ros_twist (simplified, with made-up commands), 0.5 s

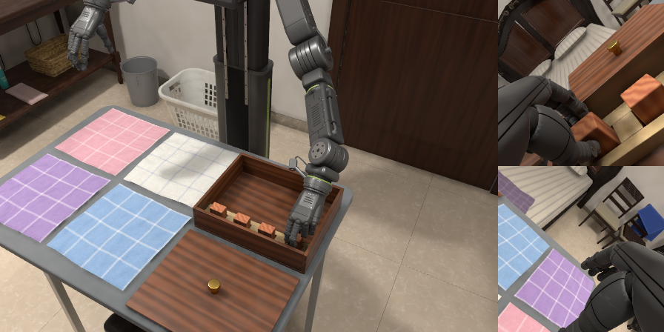R 532 -44 333, 0 0 -100, 100 0 0, 81, tips 13 -10 103, 18 89 104, 3 90 105, -11 90 102, -24 88 86. L 599 541 61, 24 0 -97, -97 -2 -24, 20, tips 13 -22 104, 20 -55 106, 5 -55 105, -8 -35 47, -18 -35 42. Base. Camera 1212 767 848, -65 -37 -66, -49 87 0

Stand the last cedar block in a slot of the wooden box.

right_twist: {linear: {x: 0.000, y: 0.000, z: 0.000}, angular: {x: 0.00, y: 0.00, z: 0.00}}
right_gripper: {position: 0.081}
right_thumb: {thumb_x: 0.000, thumb_y: 0.000, thumb_z: 0.000}
right_index: {index_x: 0.000, index_y: 0.000, index_z: 0.000}
right_middle: {middle_x: 0.000, middle_y: 0.000, middle_z: 0.000}
right_ring: {ring_x: 0.000, ring_y: 0.000, ring_z: 0.000}
right_little: {little_x: 0.000, little_y: 0.000, little_z: 0.000}
left_twist: {linear: {x: -0.005, y: 0.001, z: 0.001}, angular: {x: 0.00, y: 0.00, z: 0.00}}
left_gripper: {position: 0.023}
left_thumb: {thumb_x: -0.004, thumb_y: 0.031, thumb_z: 0.008}
left_index: {index_x: 0.002, index_y: -0.018, index_z: 0.004}
left_middle: {middle_x: 0.001, middle_y: -0.013, middle_z: 0.004}
left_ring: {ring_x: 0.000, ring_y: 0.000, ring_z: 0.000}
left_little: {little_x: 0.000, little_y: 0.000, little_z: 0.000}
cmd_vel: {linear: {x: 0.000, y: 0.000}, angular: {z: 0.000}}
